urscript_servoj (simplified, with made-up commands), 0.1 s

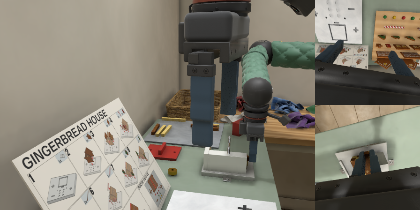R joints 91 23 -99 123 -94 82 -91, 541 75 57, 0 0 -100, -19 98 0, 12. L joints 29 105 -12 114 109 -100 21, 519 631 347, 0 0 -100, 0 100 0, 110. Torso joints 623. Base. Camera 436 968 453, 42 -87 -25, -90 -43 -2
right: servoj([1.5958, 0.4054, -1.7287, 2.1471, -1.6406, 1.4353, -1.5863])
right: rq_move(227)
left: servoj([0.5014, 1.8267, -0.2140, 1.9966, 1.9012, -1.7406, 0.3652])
left: rq_move(0)
set_torso([0.623])
set_base([0.000, 0.000, 0.0000])

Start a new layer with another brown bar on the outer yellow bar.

right: servoj([1.5924, 0.4068, -1.7258, 2.1426, -1.6356, 1.4317, -1.5928])
right: rq_move(192)
set_base([0.000, 0.000, 0.0002])
